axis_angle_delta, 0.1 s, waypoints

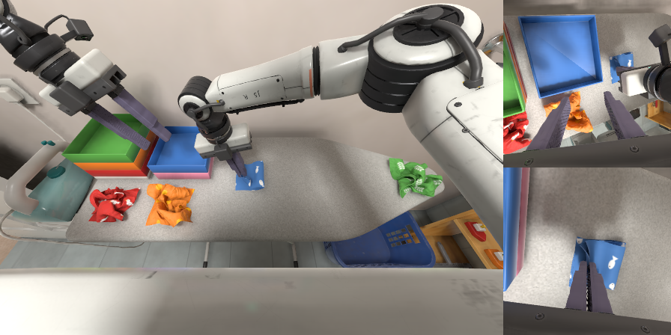R 429 30 912, 1 -26 -97, 3 -97 26, 3. L 420 228 1063, -1 -42 -91, 0 -91 42, 59. Base. Head 0 55. Camera 142 0 1344, 57 0 -82, 0 -100 0

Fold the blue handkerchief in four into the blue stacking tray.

right position: 0.0 0.3 -0.5; rotation: -0.97 0.20 0.14 1.9; gripper: 0.4
left position: 0.0 0.0 0.0
base: 0.0 0.0 0.0
head: -0.1 -0.1
